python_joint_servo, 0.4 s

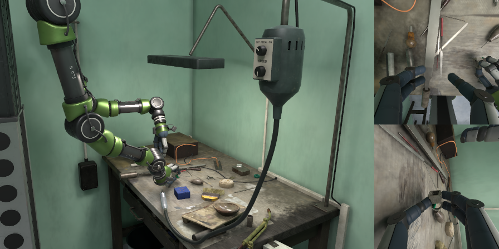R joints -21 4 58 26 -37 -29, 545 36 50, 73 60 -34, 37 7 93, 16, tips 0 -17 145, 12 16 146, -12 16 146. L joints 2 8 81 40 -88 91, 520 169 122, 0 0 -100, 8 -100 0, 43, tips 0 31 146, 12 -29 146, -12 -29 147. Torso joints 762. Base. Camera 83 -1252 645, 36 90 -25, 93 -37 1
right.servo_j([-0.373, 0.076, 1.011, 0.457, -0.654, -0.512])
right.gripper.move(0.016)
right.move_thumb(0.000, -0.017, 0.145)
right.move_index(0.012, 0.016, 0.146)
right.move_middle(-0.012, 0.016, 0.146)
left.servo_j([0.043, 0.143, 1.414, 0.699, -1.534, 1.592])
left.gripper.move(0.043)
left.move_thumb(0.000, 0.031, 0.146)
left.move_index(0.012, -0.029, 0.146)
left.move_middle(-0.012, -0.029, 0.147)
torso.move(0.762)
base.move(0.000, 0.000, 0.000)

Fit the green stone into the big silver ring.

right.servo_j([-0.438, 0.081, 1.021, 0.121, -0.634, -0.370])
right.gripper.move(0.001)
right.move_thumb(0.000, 0.013, 0.131)
right.move_index(0.012, -0.011, 0.132)
right.move_middle(-0.012, -0.007, 0.135)
left.move_index(0.012, -0.030, 0.147)
left.move_middle(-0.012, -0.030, 0.147)
